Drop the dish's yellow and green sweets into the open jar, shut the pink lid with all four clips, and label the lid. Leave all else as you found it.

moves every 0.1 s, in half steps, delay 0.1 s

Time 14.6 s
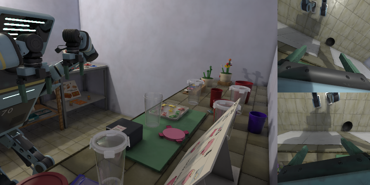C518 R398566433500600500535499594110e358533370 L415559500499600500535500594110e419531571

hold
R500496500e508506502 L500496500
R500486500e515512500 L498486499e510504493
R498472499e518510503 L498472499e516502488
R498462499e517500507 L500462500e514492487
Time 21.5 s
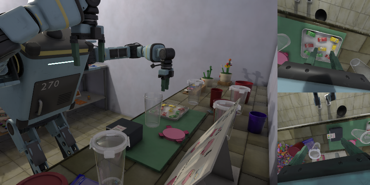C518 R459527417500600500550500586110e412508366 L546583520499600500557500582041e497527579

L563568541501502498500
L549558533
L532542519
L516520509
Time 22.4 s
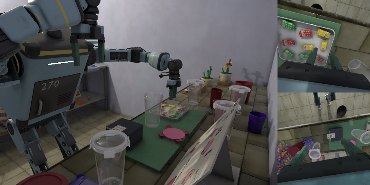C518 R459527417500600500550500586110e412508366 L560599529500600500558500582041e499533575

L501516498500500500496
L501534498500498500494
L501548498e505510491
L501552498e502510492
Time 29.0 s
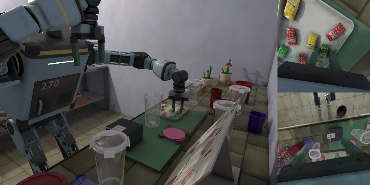C518 R459527417500600500550500586110e412508366 L563612503500600500594500465034e506540553

hold
L500500500500500500484
hold
hold
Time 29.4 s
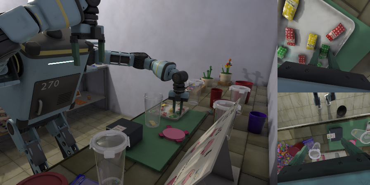C518 R459527417500600500550500586110e412508366 L563612503500600500594500465024e506540553

hold
L500496500
L497478497
L492456492
L477434479e499464510
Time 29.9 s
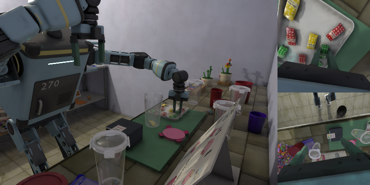C518 R459527417500600500550500586110e412508366 L562609503500600500594500465023e506539554

L464420467
L459414461500502500500
L459412461
L459412461
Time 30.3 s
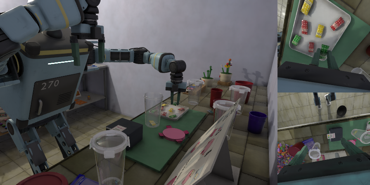C518 R459527417500600500550500586110e412508366 L556594496501600500593499464023e506532555

L459412461499502502500e501460488
L454418456502504501500e501458482
L447428452e503468476
L437448443e504478472
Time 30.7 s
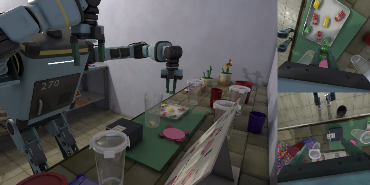C518 R459527417500600500550500586110e412508366 L545573486501600500593499463023e506522552

L429468436499502502500e502480469
L425492435e503488466
L427506434
L442524448499502502500
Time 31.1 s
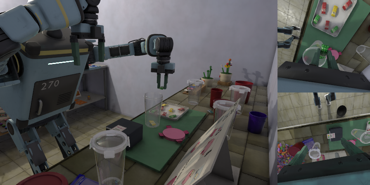C518 R459527417500600500550500586110e412508366 L529567473500600500592500462023e507520545

L464520467
L483514485
hold
L500500500
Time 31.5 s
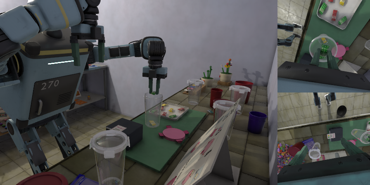C518 R459527417500600500550500586110e412508366 L523571466500600500592500461023e508521542

hold
L500500500500500500517
hold
hold
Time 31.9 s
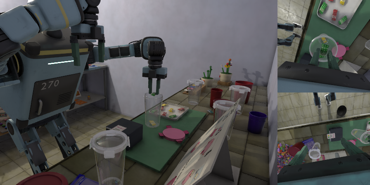C518 R459527417500600500550500586110e412508366 L523571466500600500592500461034e508521542

hold
L501498502
L512488518
L525480536
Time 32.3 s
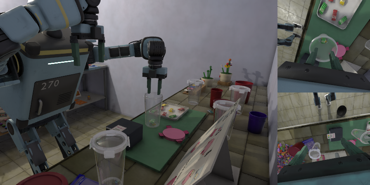C518 R459527417500600500550500586110e412508366 L523571467500600500592500461040e508521542

L541486559
L552500579500502500500e492502558
L557524585e488508563
L555544578500502500500
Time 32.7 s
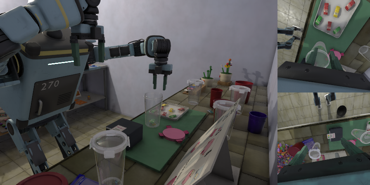C518 R459528417500600500550500586110e412508366 L532569481500600500592500460040e506521551

L551562570
L546576565501502498500
L545578562501502498500
L543576562500502500500
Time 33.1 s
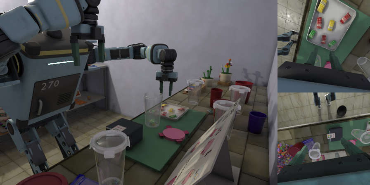C518 R459527417500600500550500586110e412508366 L544585498500600500591500459040e504529563

L545576562500502500500
L543570560e493520519
L534558549
L524540534
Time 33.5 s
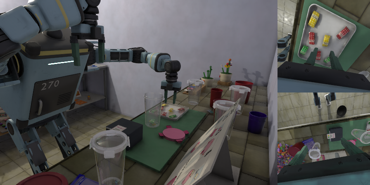C518 R459527417500600500550500586110e412508366 L553600510500600500591500458040e502534567

L512520516
L505506505
hold
hold
L500520500
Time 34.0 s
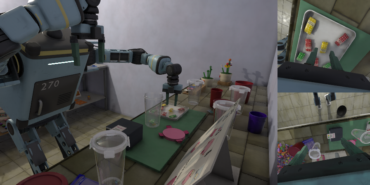C518 R459527417500600500550500586110e412508366 L555603513500600500591500458040e502535567

L500540500500502500500
L500544500
L500532500
L500518500
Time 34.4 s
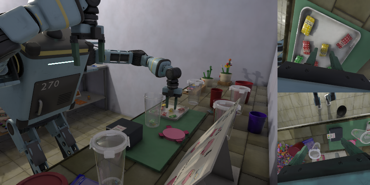C518 R459527417500600500550500586110e412508366 L555610513500600500590500457040e503538567

hold
hold
L500500500500500500478
hold
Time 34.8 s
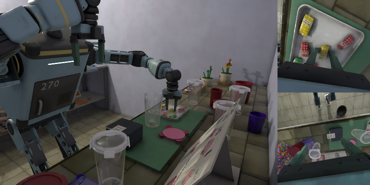C518 R459527417500600500550500586110e412508366 L555612513500600500590500457040e503539566

hold
hold
L500496500
L497478497
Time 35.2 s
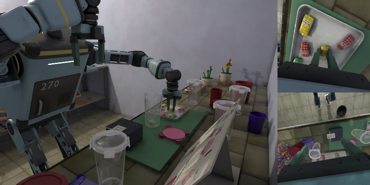C518 R459527417500600500550500586110e412508366 L555612513500600500590500457023e503539566

L493454490
L482432474500506500500e502470499
L470420458500510500500e504464493
L465414448500512500500
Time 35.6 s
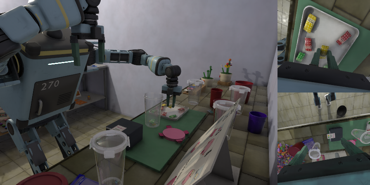C518 R459527417500600500550500586110e412508366 L552601509500600500589500455023e503533567

L465416447502512501500
L465416448502512501500
L465414448500512500500
L462418444499514502500e506462471
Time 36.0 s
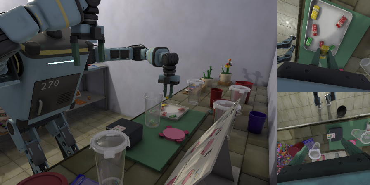C518 R459527417500600500550500586110e412508366 L544582497501600500585499447023e504527562

L457428438499514502500
L452446428500512500500
L445466422500512500500
L440488419500512500500
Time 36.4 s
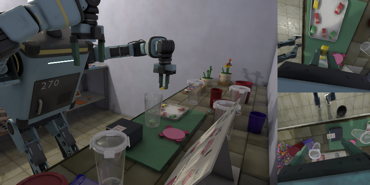C518 R459527417500600500550500586110e412507366 L535568483501600500579500439023e506521552

L442506419500510500500e509490440
L453520437499506502500
L470522460
L485516481
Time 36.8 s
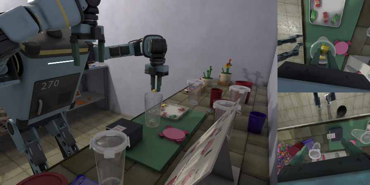C518 R459527417500600500550500586110e412508366 L523569468500600500575500434023e507521542

L495506495500502500500
hold
hold
L500500500500500500514
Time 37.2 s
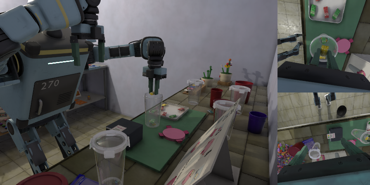C518 R459527417500600500550500586110e412508366 L522571467500600500575500433023e508521542

hold
hold
hold
L503498503
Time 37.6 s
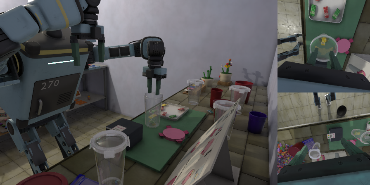C518 R459527417500600500550500586110e412508366 L522571466500600500575500433037e508521542

L517488515500502500500
L531480530500506500500
L552488550500510500500
L569504565500514500497
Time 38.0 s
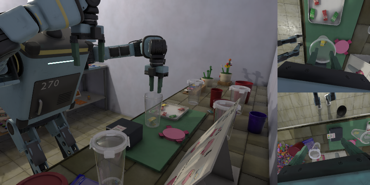C518 R459527417500600500550500586110e412508366 L527568471500600500572500431037e507521546

L571536559500516500500
L566564548501518498500e500526521
L553586534501518498500e501530513
L547592524501516498500e501536502
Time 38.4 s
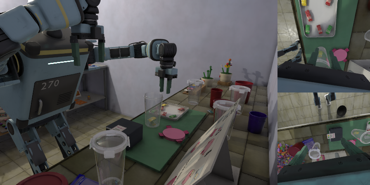C518 R459528417500600500550500586110e412508366 L542578483500600500563500422034e507527551

L546594521500516500500e501538496
L542596522500514500500
L534576518499510498500
L523554513
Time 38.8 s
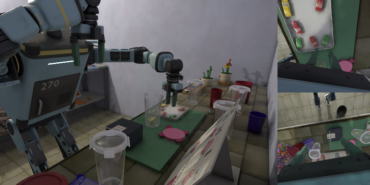C518 R459527417500600500550500586110e412508366 L551598488499600500554500416034e507535550

L512526508
L503508503500500500500
hold
hold
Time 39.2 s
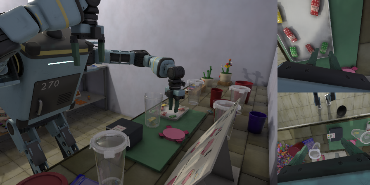C518 R459527417500600500550500586110e412508366 L553603489500600500553500415034e507537550

hold
L495520496500504500500
L491540493500506500500
L493542494
L499532498
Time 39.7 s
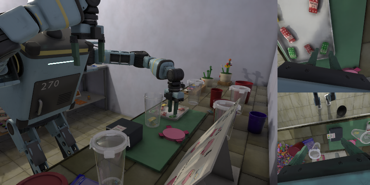C518 R459527417500600500550500586110e412508366 L552607489500600500551500414034e507539549

L500518500
hold
hold
L500500500500500500484
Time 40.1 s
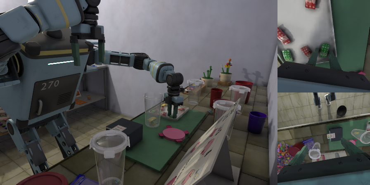C518 R459527417500600500550500586110e412508366 L552612488500600500551500414034e507541549

hold
hold
hold
L500496500
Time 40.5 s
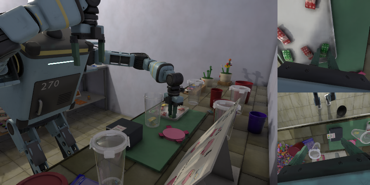C518 R459527417500600500550500586110e412508366 L552612488500600500551500414023e507541549

L498476499
L495452496e500472508
L486424490500498500500e503460505
L478404483500494500500e500456508
